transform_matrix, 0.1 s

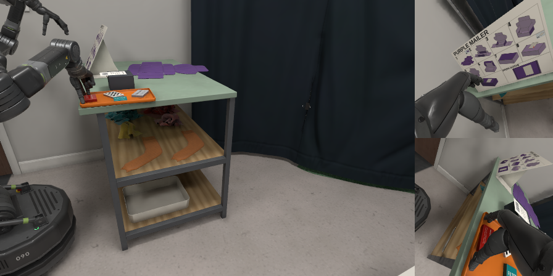R 378 -267 839, 13 -6 -99, 42 91 0, 96, tips 16 -12 122, 24 106 124, 7 107 125, -10 40 66, -22 39 60. L 482 386 1041, 0 0 -100, -100 0 0, 96, tips 15 12 123, 21 -106 124, 4 -106 125, -13 -107 122, -28 -104 102. Base. Camera 75 -1319 1148, 62 65 -44, 73 -68 2
right matrix: -0.897 0.424 0.128 0.378 0.420 0.906 -0.057 -0.267 -0.141 0.002 -0.990 0.839; gripper: 0.096; thumb: 0.016 -0.012 0.122; index: 0.024 0.106 0.124; middle: 0.007 0.107 0.125; ring: -0.010 0.040 0.066; little: -0.022 0.039 0.060
left matrix: 0.000 -1.000 0.001 0.482 -1.000 0.000 -0.002 0.386 0.002 -0.001 -1.000 1.041; gripper: 0.096; thumb: 0.015 0.012 0.123; index: 0.021 -0.106 0.124; middle: 0.004 -0.106 0.125; ring: -0.013 -0.107 0.122; little: -0.028 -0.104 0.102
base: 0.000 0.000 0.000

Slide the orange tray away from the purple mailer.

right matrix: -0.897 0.424 0.128 0.378 0.420 0.906 -0.058 -0.266 -0.140 0.002 -0.990 0.839; thumb: 0.016 -0.016 0.120; index: 0.023 0.106 0.124; middle: 0.007 0.106 0.125
left matrix: 0.000 -1.000 0.000 0.482 -1.000 0.000 -0.002 0.386 0.002 0.000 -1.000 1.041
base: -0.002 0.001 0.000
